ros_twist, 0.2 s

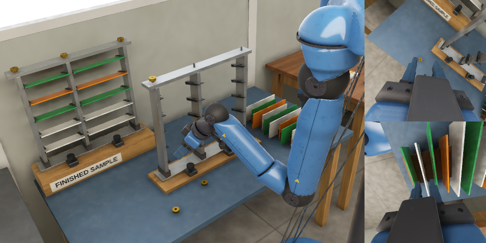R 182 -521 150, 1 1 -100, 85 -52 1, 23. L 506 150 324, 62 -7 -78, -3 -100 7, 42. Base. Camera 19 1063 1074, 39 -76 -52, -90 -42 -7

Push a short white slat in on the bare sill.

right_twist: {linear: {x: -0.030, y: -0.022, z: -0.094}, angular: {x: 0.03, y: 0.00, z: 0.10}}
right_gripper: {position: 0.023}
left_twist: {linear: {x: -0.144, y: 0.126, z: -0.184}, angular: {x: 0.04, y: 0.07, z: 0.19}}
left_gripper: {position: 0.042}
cmd_vel: {linear: {x: 0.000, y: 0.000}, angular: {z: 0.00}}
